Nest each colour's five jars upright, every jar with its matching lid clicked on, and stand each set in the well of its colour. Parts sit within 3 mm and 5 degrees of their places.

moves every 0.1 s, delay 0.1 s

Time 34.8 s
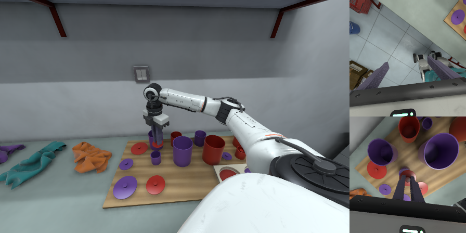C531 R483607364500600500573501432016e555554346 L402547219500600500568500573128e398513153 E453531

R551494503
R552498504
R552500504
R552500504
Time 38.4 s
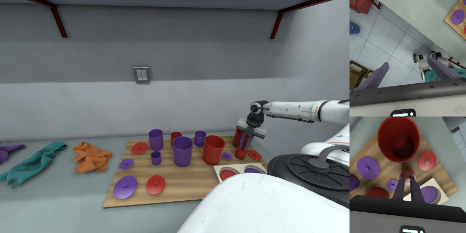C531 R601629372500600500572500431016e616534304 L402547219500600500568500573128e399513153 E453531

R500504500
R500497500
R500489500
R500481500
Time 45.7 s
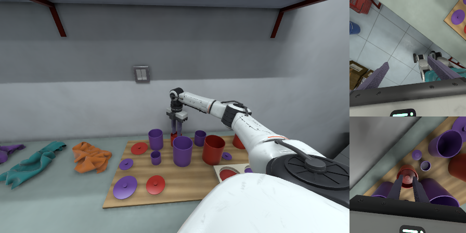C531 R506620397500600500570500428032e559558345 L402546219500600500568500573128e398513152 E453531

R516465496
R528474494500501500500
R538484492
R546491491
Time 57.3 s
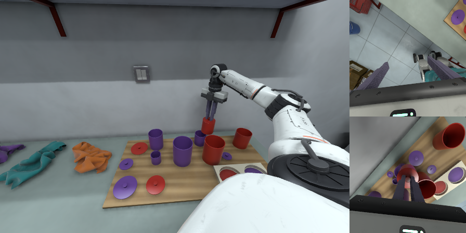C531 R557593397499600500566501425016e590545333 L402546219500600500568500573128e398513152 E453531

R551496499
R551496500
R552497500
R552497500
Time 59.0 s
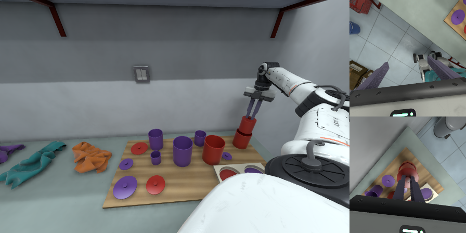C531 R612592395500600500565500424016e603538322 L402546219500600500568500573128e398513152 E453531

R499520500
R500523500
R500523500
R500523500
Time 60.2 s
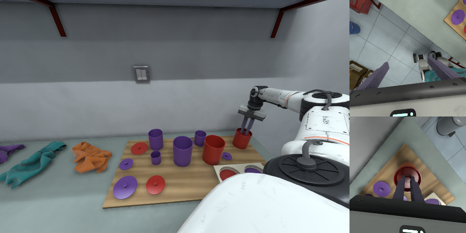C531 R612619395500600500565500424016e604539321 L402546219500600500568500573128e398513152 E453531

hold
hold
R500500500500500500516
hold
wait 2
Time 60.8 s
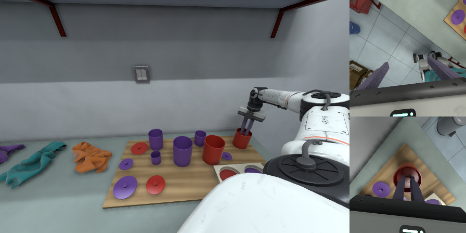C531 R612620395500600500565500424016e604539322 L402546219500600500568500573128e398513153 E453531

hold
hold
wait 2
R500495500
R500488500e503502497
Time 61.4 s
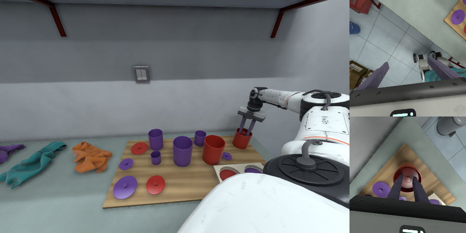C531 R612620395500600500565500424032e604539321 L402546219500600500568500573128e398513153 E453531

R500477500
R497467499
R490464494
R481465490
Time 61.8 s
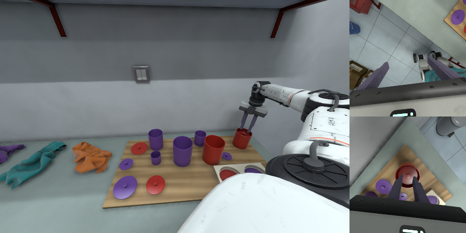C531 R611609395500600500565500424032e606538319 L402546219500600500568500573128e398513152 E453531

R470473485
R461481480
R455487477
R453490476e506499491
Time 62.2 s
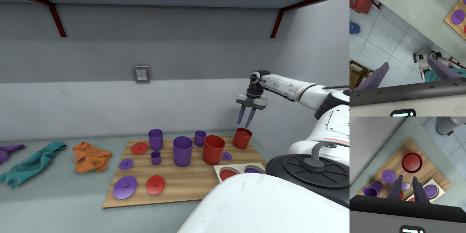C531 R599599389501600501565500424032e609535314 L402546219500600500568500573128e398513153 E453531

R452494475
R451496475
R450499475
R450500475
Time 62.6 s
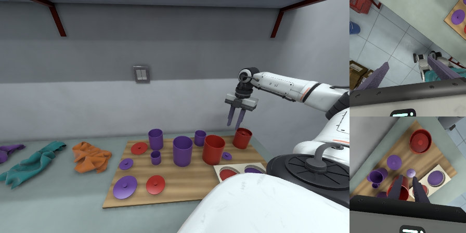C531 R579595378501600501565500424032e611534311 L402546219500600500568500573128e398513153 E453531

R450501475
R450501475
R450501475
R451500475
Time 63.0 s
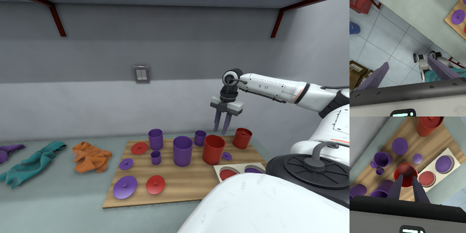C531 R557595368501600501565500424032e609534314 L402546219500600500568500573128e398513153 E453531

R451500475
R451500475
R451501475
R452501475
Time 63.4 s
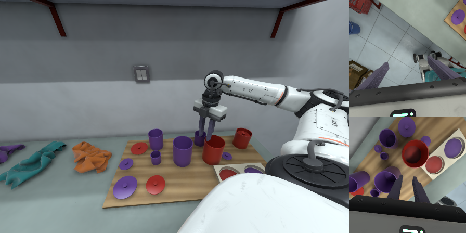C531 R535595357501600501565500424032e601539324 L402546219500600500568500573128e398513153 E453531

R452500475e465516529
R451500476e461514527
R452502476e455513525
R454505476
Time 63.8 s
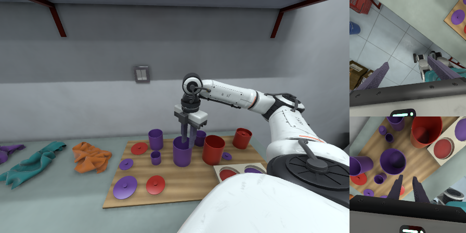C531 R514595346500600500565500424032e586546336 L402547219500600500569500573128e398513153 E453531

R457513478
R462522481
R467533483
R471540485
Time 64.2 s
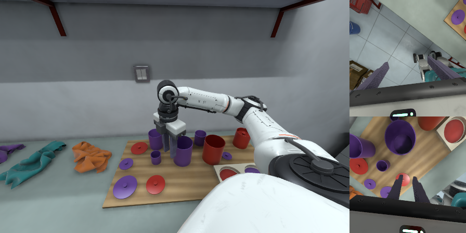C531 R495600337501600500565500424032e567552344 L402546219500600500568500573128e398513153 E453531

R474544486
R476545488
R482543491
R488538494
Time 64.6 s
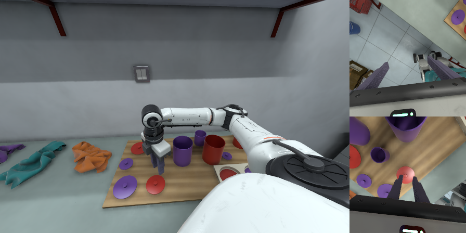C531 R483619331501600500565499424032e556561345 L402546219500600500568500573128e398513153 E453531

R494528497
R498518499
R499509500
hold
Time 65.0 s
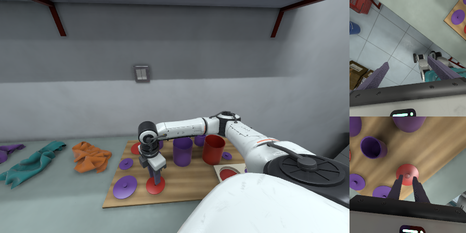C531 R480632329501600500565500424032e553566344 L402546219500600500568500573128e398513153 E453531

R500500500
hold
hold
R500502500
R500506500
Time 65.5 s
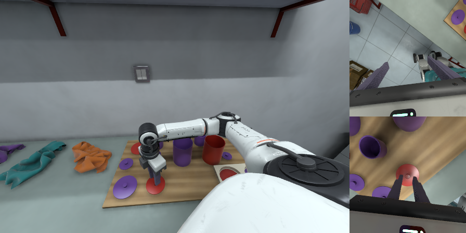C531 R480632329500600500565500424032e553567344 L402546219500600500568500573128e398513153 E453531

R500512500
R499516500
R500514500
R500510500
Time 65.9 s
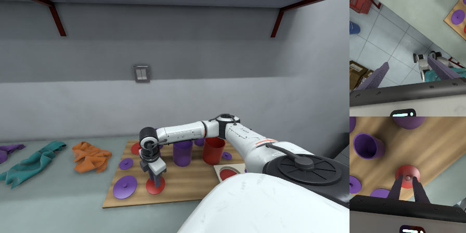C531 R480638329500600500565500424032e553568343 L402546219500600500568500573128e398513153 E453531

R500505500
hold
hold
R500500500500500500468
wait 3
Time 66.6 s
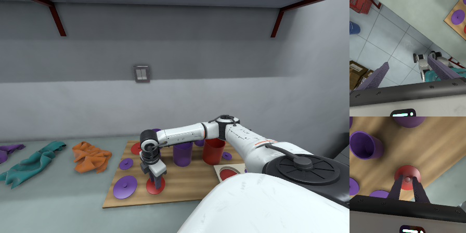C531 R480640329500600500565500424032e553569343 L402546219500600500568500573128e398513153 E453531

hold
hold
R500499500
R501495501
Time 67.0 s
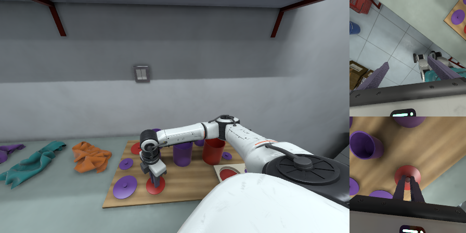C531 R480640329500600500565500424016e553569343 L402546219500600500568500573128e398513153 E453531

R503489502
R509478505
R515469507
R520461510
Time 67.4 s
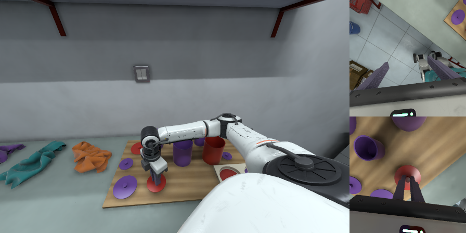C531 R481635330500600500565500424016e555567343 L402546219500600500568500573128e398513153 E453531

R524456513
R527455514
R529457514
R532463516
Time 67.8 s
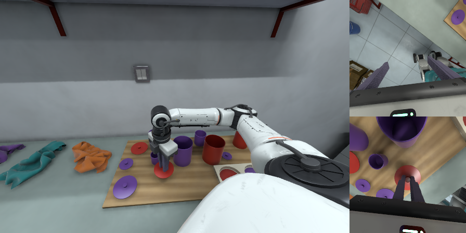C531 R491616335499600500565501424016e566558344 L402546219500600500568500573128e398513153 E453531

R536472518
R541483521
R545491523
R547496524
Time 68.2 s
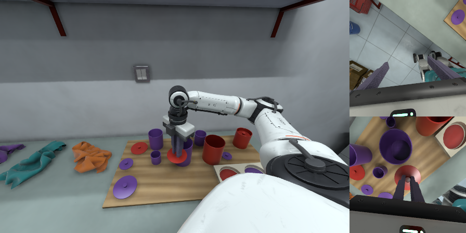C531 R507603343500600500566500424016e581550339 L402546219500600500568500573128e398513153 E453531

R548499525
R549500525
R549499525
R549499525
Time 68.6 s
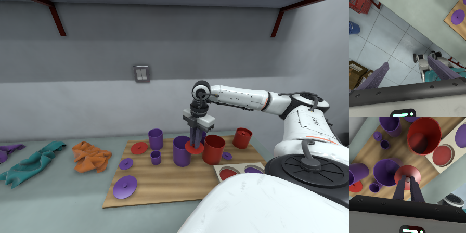C531 R528602354500600500565500424016e598541327 L402546219500600500568500573128e398513153 E453531

R549499526
R549500525500499499500e517491479
R549500525
R549499525
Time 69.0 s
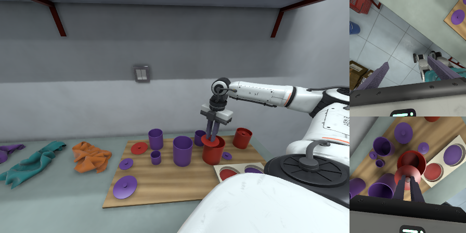C531 R550603364500600499566500425016e608535316 L402546219500600500569500573128e398513153 E453531

R549499525
R549499525501500500500
R549500525
R549499525
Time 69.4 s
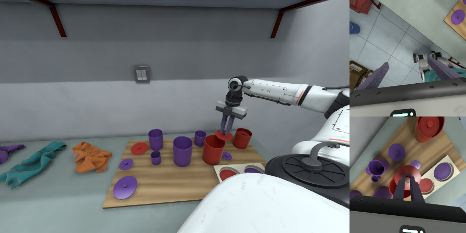C531 R572603375499600499566500425016e611533311 L402547219500600500568500573128e398513152 E453531

R549499525
R548500525e495507510
R547500525
R544499524501499499500
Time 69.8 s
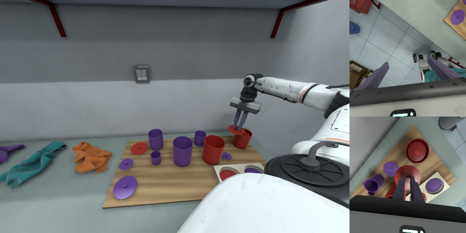C531 R594602386499600499566500425016e610534313 L402547219500600500568500573128e398513152 E453531

R538499521
R527500514
R516501509
R507500505500500499500
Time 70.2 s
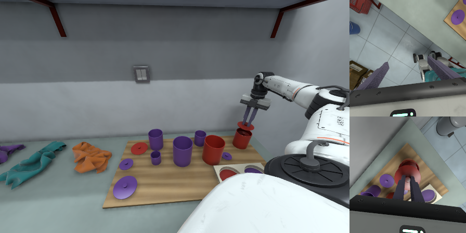C531 R611602394499600500567500425016e605537320 L402546219500600500568500573128e398513152 E453531

hold
hold
hold
R500510500
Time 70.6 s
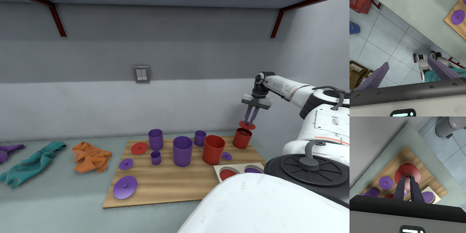C531 R612602395500600500567500425016e604537321 L402546219500600500568500573128e398513152 E453531

R500520500
R499525500
R499524500
R500518500
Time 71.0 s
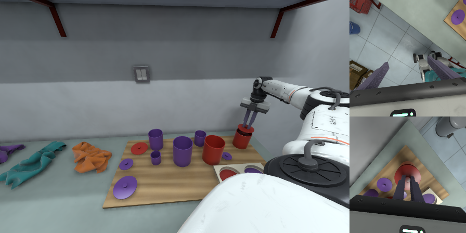C531 R612609395500600500567500425016e604538321 L402546219500600500568500573128e398513152 E453531

R500511500
R500509500
R500510500
R500513500
